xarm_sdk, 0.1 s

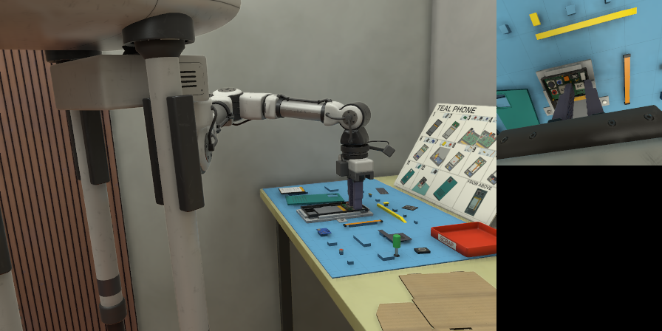R 647 -161 31, 1 0 -100, -60 -80 0, 19. Base. Camera -228 -652 346, 69 69 -20, 70 -72 -6
arm.set_servo_cartesian([646.5, -161.1, 30.6, -179.8, -0.3, -36.6])
arm.set_gripper_position(146)
base.move(0.0, 0.0, 0.0)

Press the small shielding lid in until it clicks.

arm.set_servo_cartesian([646.3, -160.4, 32.1, -179.8, -0.3, -36.6])
arm.set_gripper_position(0)
base.move(-0.1, 0.0, 0.0)
